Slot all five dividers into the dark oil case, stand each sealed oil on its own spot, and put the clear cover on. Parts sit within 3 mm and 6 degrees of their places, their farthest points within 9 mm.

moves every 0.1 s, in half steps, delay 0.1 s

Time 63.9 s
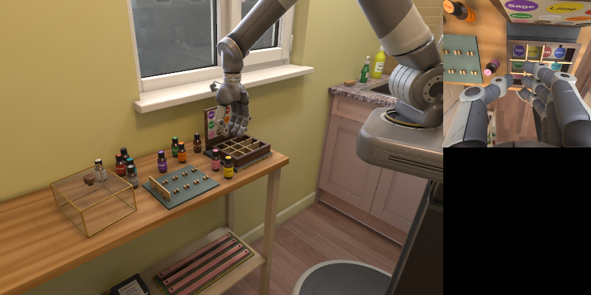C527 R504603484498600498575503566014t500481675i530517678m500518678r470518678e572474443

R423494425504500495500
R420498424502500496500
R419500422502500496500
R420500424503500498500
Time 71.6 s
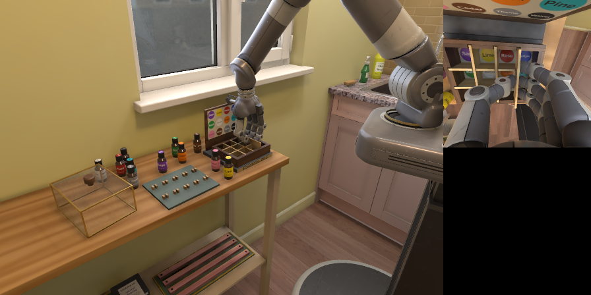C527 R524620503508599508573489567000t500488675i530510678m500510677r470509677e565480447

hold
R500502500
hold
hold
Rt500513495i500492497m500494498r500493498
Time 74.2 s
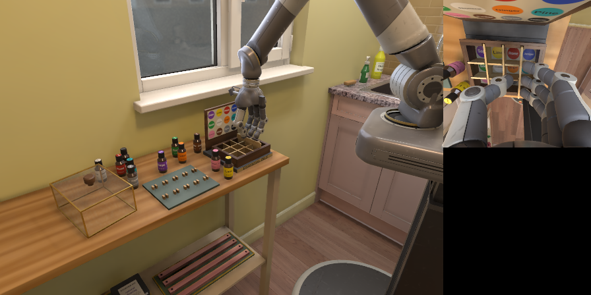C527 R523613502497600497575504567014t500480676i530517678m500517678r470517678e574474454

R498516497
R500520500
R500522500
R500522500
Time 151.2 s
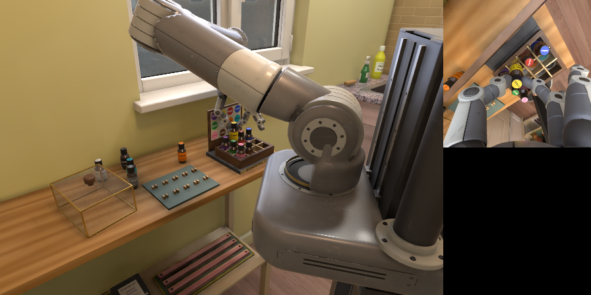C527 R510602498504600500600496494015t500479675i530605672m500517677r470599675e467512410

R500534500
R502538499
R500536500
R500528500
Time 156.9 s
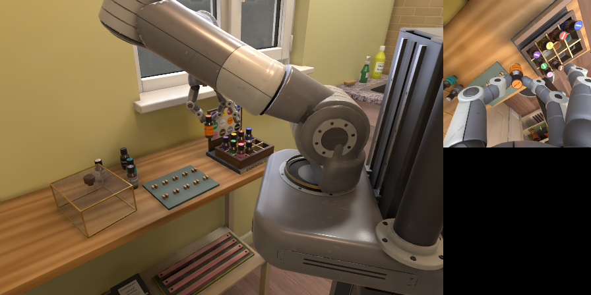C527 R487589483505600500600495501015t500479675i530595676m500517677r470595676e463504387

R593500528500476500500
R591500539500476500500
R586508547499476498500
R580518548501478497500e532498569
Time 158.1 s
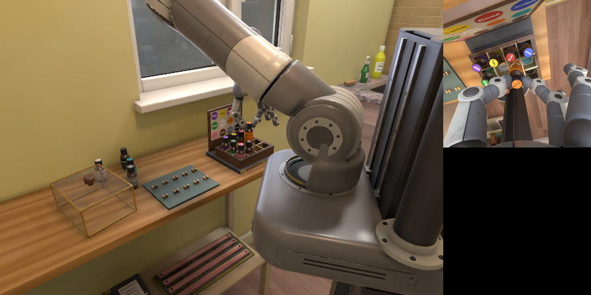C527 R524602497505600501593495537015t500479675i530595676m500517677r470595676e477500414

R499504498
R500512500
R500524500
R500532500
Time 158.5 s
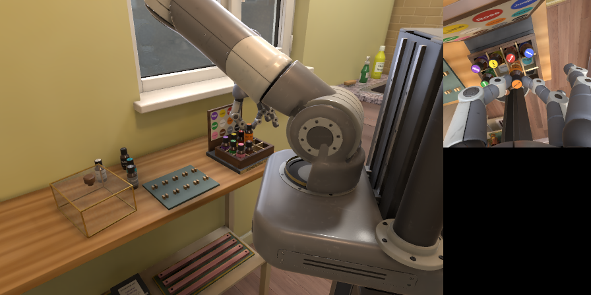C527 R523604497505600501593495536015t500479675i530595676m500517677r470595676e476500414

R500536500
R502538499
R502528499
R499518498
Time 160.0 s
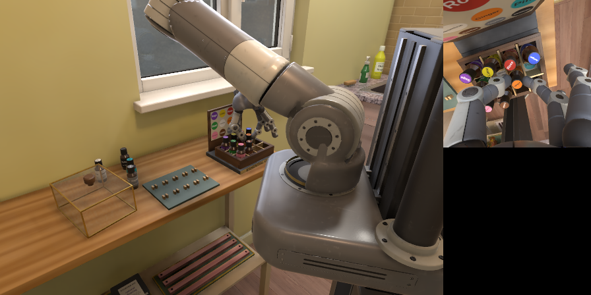C527 R523614497505600501593495536020t500477675i530595676m500520677r470595676e475506418

R500480500t500488500i500514493m500513500r500515492
R496460498t500486500i500520489m500515500r500519489
R476448484i500520488r500519489e494476462
R455448466i500515489m500507501r500515489e483476440
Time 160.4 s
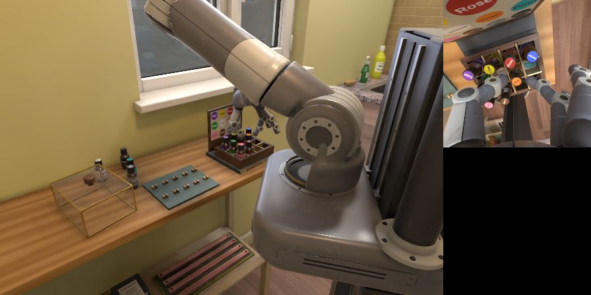C527 R523611497505600501593495536034t500470675i530602673m500527677r470602673e475503416

R432464452500498500500t500497501i500511491r500511491
R422484444r500505496
R417496442r500503497
R414500442i500502498r500505496
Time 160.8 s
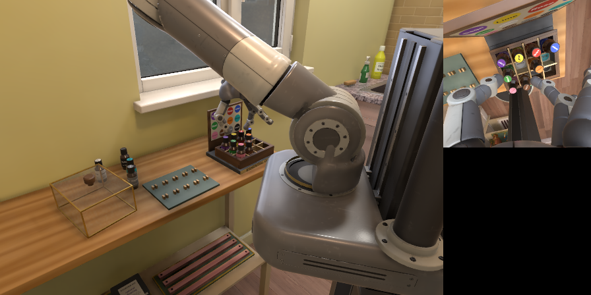C527 R510602487505600502593495537053t500461676i530622659m500537678r470619662e470499400

R414500442r500504496
R412500443500498500500e478510424
R410500446r500502498e479516429
R408502455498498501500e485516439
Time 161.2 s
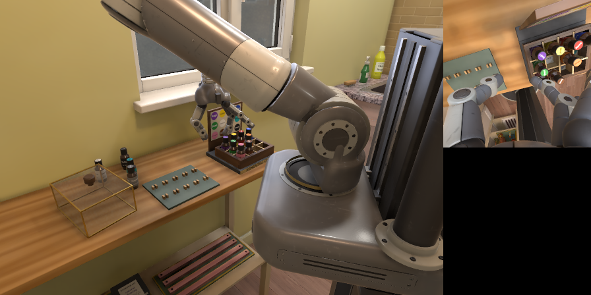C527 R490601475505600502593494538053t500461676i530624657m500537678r470623658e465500382

R405502461e488516449
R404500464498498501500e489518453
R402500468
R400500473
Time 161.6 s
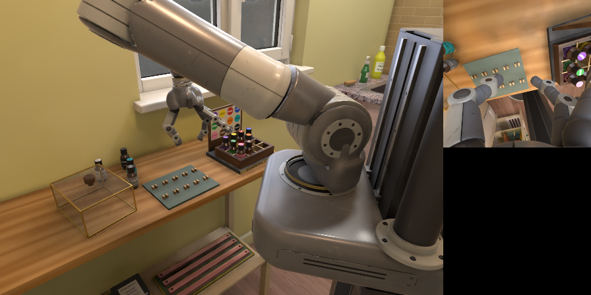C527 R472602467505600502592494538053t500461676i530624657m500537678r470624657e461504369

R400500480
R399500483500498500500
R398502484
R398506484499498503500e486532496
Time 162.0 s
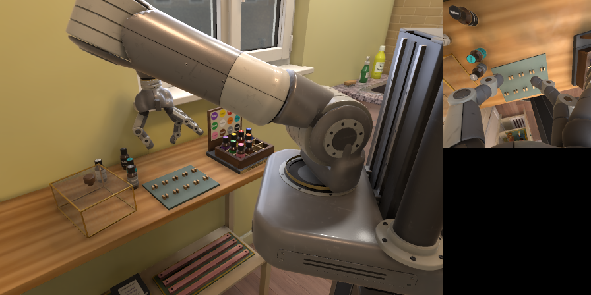C527 R447602461506600502592494539053t500461676i530624657m500537678r470624657e459509365

R407518485e484538500
R420528487
R449534493
R477534497
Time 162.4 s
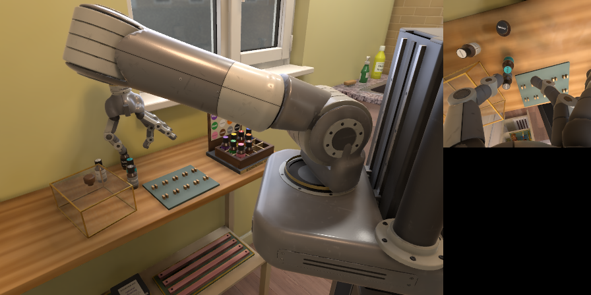C527 R428604458506600502591494540053t500461676i530624657m500537678r470624657e455518365

R495520499
R500506500501498502500
hold
hold
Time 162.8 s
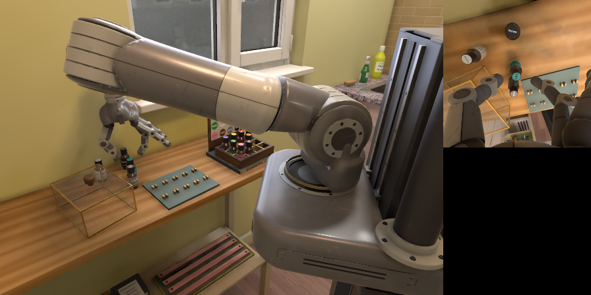C527 R423610457505600502591494540053t500461676i530624657m500537678r470624657e454521365

R500514500t500505500m500495500
R500530500t500513500m500487500
R500534500m500487500
R503530501t500513500m500487500
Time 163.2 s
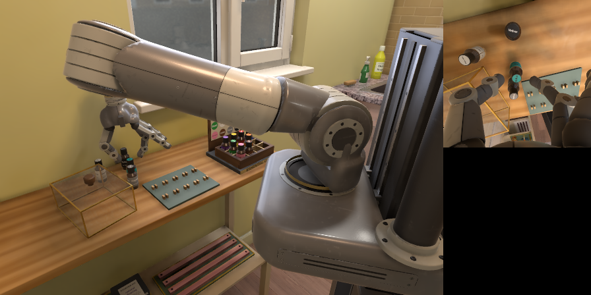C527 R423613457505600502591495541044t500465676i530624657m500532679r470624657e454522365

R502518499t500513500m500488500
Rt500506498i500499501m500492497r500499501
Rt500511496i500495505m500483493r500494505
Rt500516492i500493506m500474487r500493506
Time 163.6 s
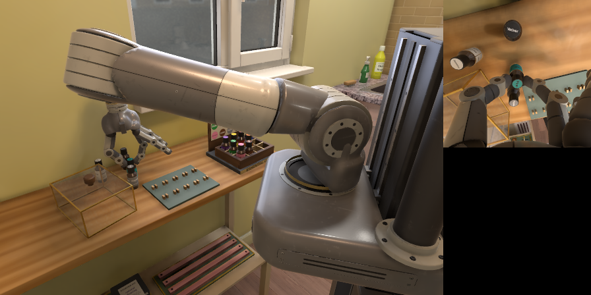C527 R423617457505600502591495541019t500478676i530624657m500520679r470624657e453524365

Rt500518492i500493506m500474488r500492506
Rt500518493i500492506m500474488r500492506
Ri500492506r500492506
Ri500492506r500492505
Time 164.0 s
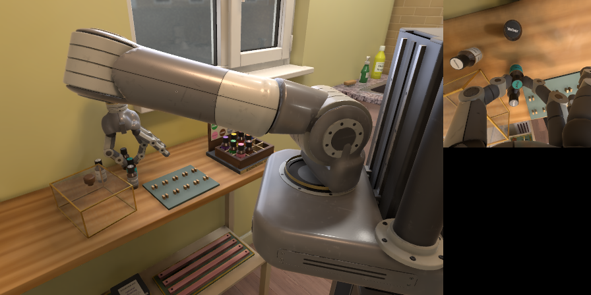C527 R423617457505600502591495541015t500479675i530617664m500518677r470615664e453524365

R500488500i500492505m500473488r500492505
R500470500i500492505r500492505
R505444501500498500500i500494504r500492505
R511420503500492500500i500493504r500492504e515456498
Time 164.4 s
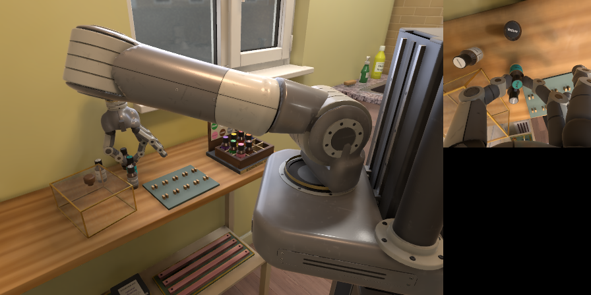C527 R423616457505600502591495541015t500480675i530608670m500518677r470607670e454523365

R526406508500486500500i500496502r500493503
R542408512500480500500
R560416518499478498500i500498501r500496502
R573430522499476498500
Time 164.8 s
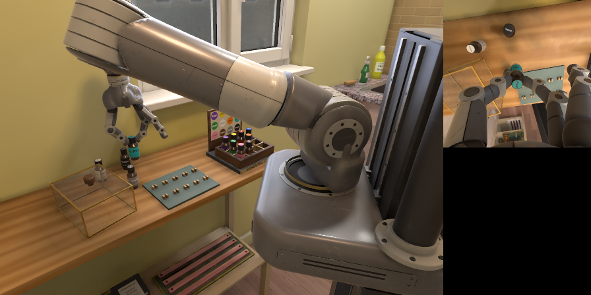C527 R428595458504600503587495550015t500479675i530600674m500518677r470597675e459510364

R584446524497476499500
R592458527499478498500e534446515
R596470529499478498500e533454516
R598482528499476498500e534454522
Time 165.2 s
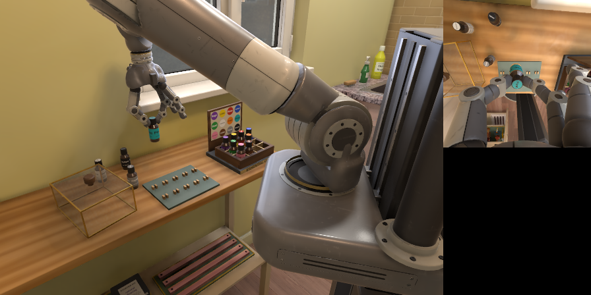C527 R444584463504600503577495563015t500479675i530599675m500518677r470594676e467495367

R599488530500476500500e536456525
R602492530500478500500
R602496530501478497500
R601500529501478497500
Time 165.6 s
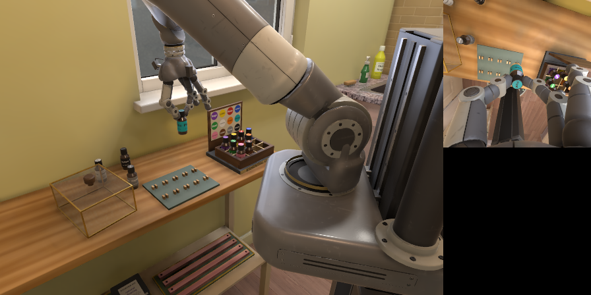C527 R469580470503600504563496578015t500479675i530599675m500518677r470594677e475485372

R601500529499478498500
R602498530500478500500
R599498534502476499500
R598500535501476497500e536480546
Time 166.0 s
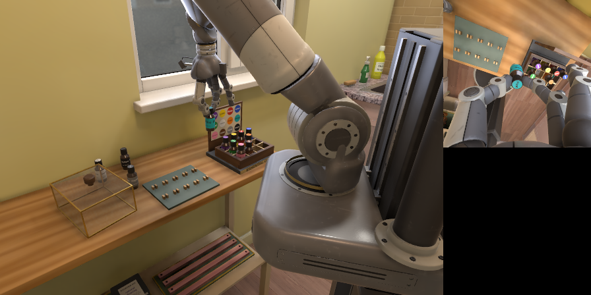C527 R492580476502600504548496587015t500480675i530599675m500518677r470594677e485477381

R594498542499478498500e534486554
R592498550500478500500e537488562
R586500558502478499500e533496567
R578502568502478499500e529508573
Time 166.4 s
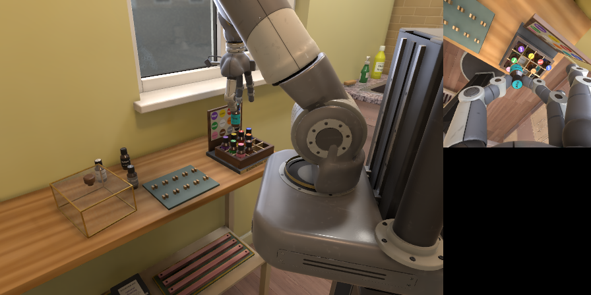C527 R513580486502600504532496595015t500480675i530599675m500518677r470594677e494473393

R566520568500478500500e522520580
R553550562500476500500
R536572546502480499500
R517580525502486499500
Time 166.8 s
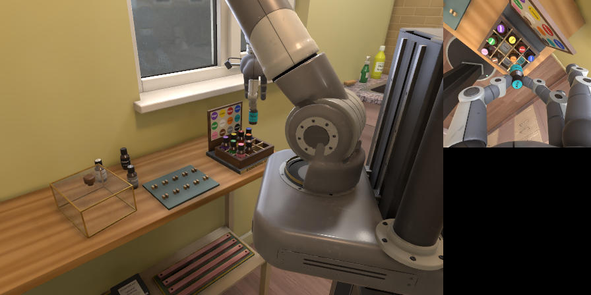C527 R527583498501600504516496599015t500480675i530599675m500518677r470594677e499477411

R505570509502490499500
R501552502
R499530498503500501500
hold
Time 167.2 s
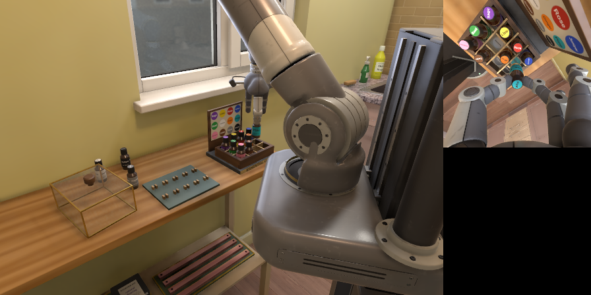C527 R531601504501600504506496600015t500480675i530599675m500518677r470594677e499483421

R499500498
hold
hold
R500518500
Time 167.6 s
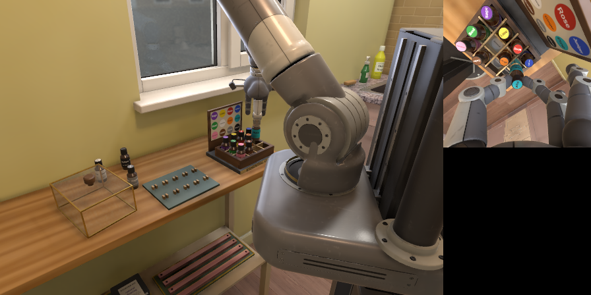C527 R531602503501600505506495600015t500480675i530599675m500518677r470594677e499483421

R500536500
R500544500
R500542500
R501532497502500499500
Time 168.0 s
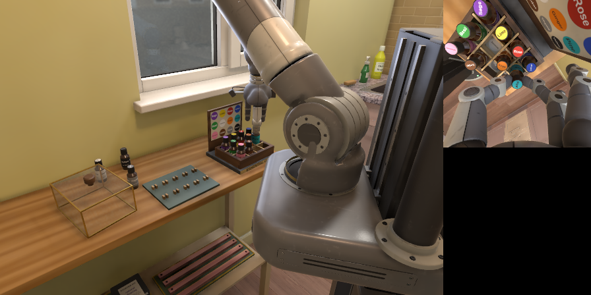C527 R531609504501600504506496600015t500480675i530599675m500518677r470594677e498486424

R499520498
hold
R500502500
hold
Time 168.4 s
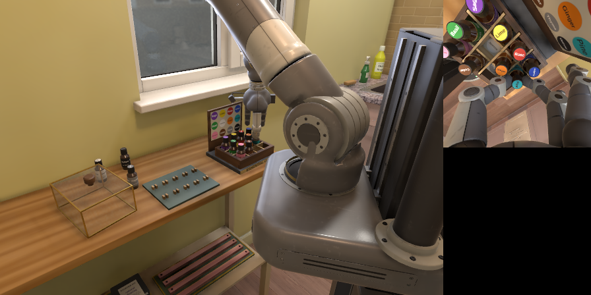C527 R531614503501600505506495600015t500480675i530599675m500518677r470594677e498488426

R500500500
Rt500513495i500499500m500480492
R500502500t500504499m500493498
Rt500499500i500501500m500501500
Rt500498500i500501500m500502500
Rt500497500m500503500
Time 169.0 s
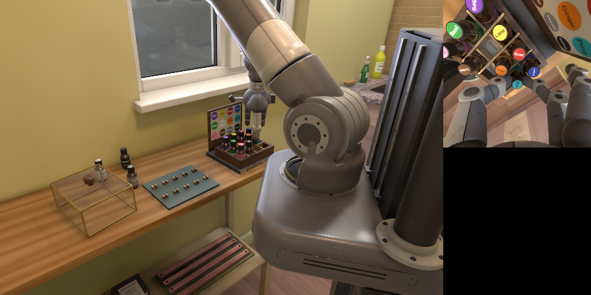C527 R531614503501600505506495600018t500478675i530599675m500520678r470594677e498488426

Rt500497500
hold
R502498499t500496500i500508495m500504500r500510495
R502480499t500488500i500514491m500512500r500519490e498496492
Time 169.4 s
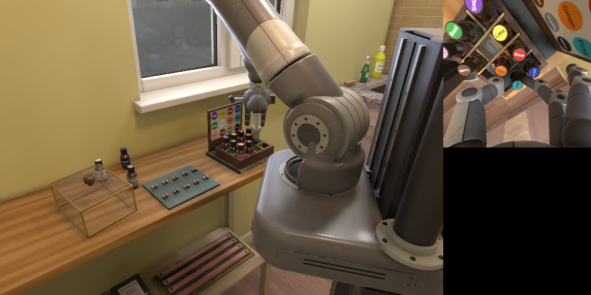C527 R530614503501600505506495600023t500476675i530599675m500522678r470594677e497488426

R498462497500502500500t500486500i500515490m500514500r500523486
R484448477500508500500i500515489
R471444455500514500500i500513490m500506500r500511491
R454462434500522500500r500508493
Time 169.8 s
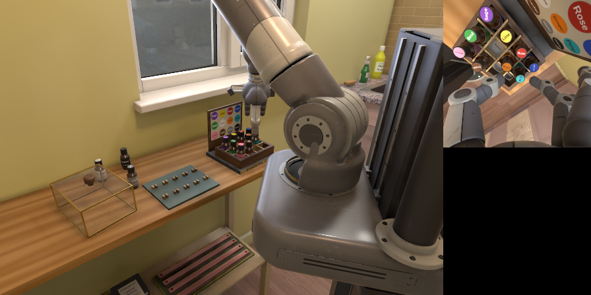C527 R528605500501600505511495599049t500463675i530617663m500535678r470617663e497485421

R442486423498530501500i500505496
R432498424497534499500e454494423
R424500431499534498500i500502499r500502499e449506421
R415500439500534500500e451512425
